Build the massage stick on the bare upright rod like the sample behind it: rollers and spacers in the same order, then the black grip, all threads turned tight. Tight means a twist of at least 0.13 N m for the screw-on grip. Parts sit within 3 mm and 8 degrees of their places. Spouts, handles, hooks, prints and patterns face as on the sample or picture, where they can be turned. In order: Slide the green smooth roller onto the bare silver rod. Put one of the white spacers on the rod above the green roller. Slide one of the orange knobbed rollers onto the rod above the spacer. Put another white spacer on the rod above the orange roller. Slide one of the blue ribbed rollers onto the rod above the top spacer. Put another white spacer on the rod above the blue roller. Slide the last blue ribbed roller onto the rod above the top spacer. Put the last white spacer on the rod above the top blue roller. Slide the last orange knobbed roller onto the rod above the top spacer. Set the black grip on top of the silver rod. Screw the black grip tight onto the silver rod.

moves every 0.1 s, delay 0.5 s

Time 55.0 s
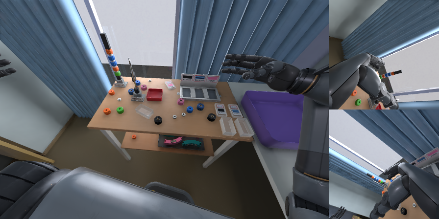C550 R552542324400502503503515599096t517487622i529606624m506607625r482607621e599606241 L390532320566501575570465438096t517513622i529394624m506393625r482393621e396605239 E515550

hold
R500497500 L500497500
R500490500e500491500 L500490500e499490500
R500482500e500482500 L500482500e500482500
R500477499e501477500 L500477499e500477500
R500476499e501477501 L500476499e498477500
R500478500e500479501 L500478500e500478500
R500485501e498482497 L500485501e505483499
R500493500
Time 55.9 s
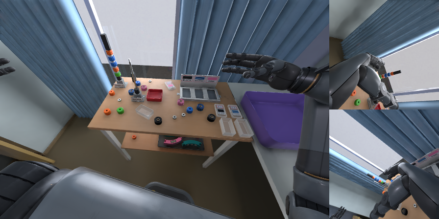C550 R552541324400502503503515599096t517487622i529606624m506607625r482607621e600606242 L390532320566501575570465438096t517513622i529394624m506393625r482393621e395605239 E515550

L500499500
hold
L500499500
hold
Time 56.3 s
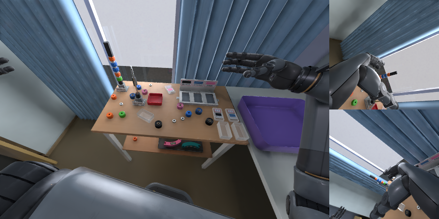C550 R552541324400502503503515599096t517487622i529606624m506607625r482607621e600606242 L390532320566501575570465438096t517513622i529394624m506393625r482393621e396605239 E515550

hold
B501500505
B504500515
B507500527
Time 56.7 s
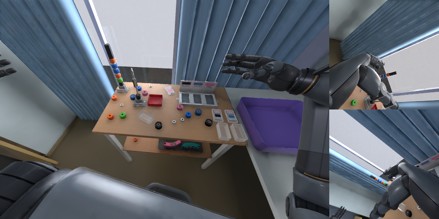C550 R551542324400502503503515599096t517487622i529606624m506607625r482607621e600606241 L390533320566501575570465438096t517513622i529394624m506393625r482393621e396605239 E515550

R499501502 L499500501 B510500538
L499500500 B513501547
R499500501 B515501555
L499500500 B517501562
L499500500 B518501567
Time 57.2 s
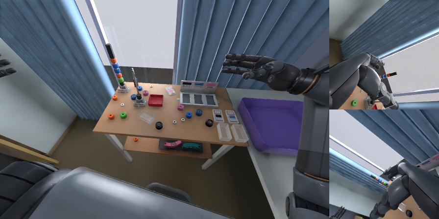C550 R552541324400502503503515599096t517487622i529606624m506607625r482607621e599606242 L390532320566501575570465438096t517513622i529394624m506393625r482393621e396605239 E515550

B519501573
B521502578
B522502580
R499500501 L499501500 B522502580
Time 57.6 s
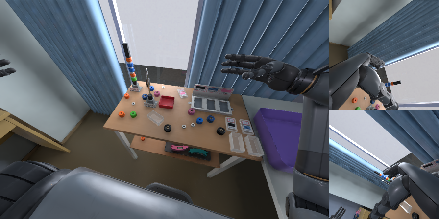C550 R551542324400502503503515599096t517487622i529606624m506607625r482607621e599606241 L390532320566501575570465438096t517513622i529394624m506393625r482393621e396605239 E515550

B521502578
B521502576
L500499499 B520502571
B518501566
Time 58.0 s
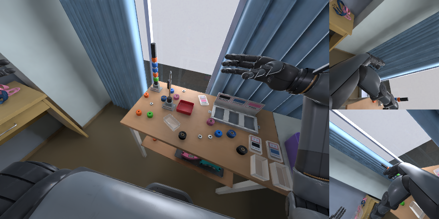C550 R551542324400502503503515599096t517487622i529606624m506607625r482607621e599606242 L390532320566501575570465438096t517513622i529394624m506393625r482393621e396605239 E515550

B516501561
B514501553
R500499498 B512501545
L500500500 B510501535
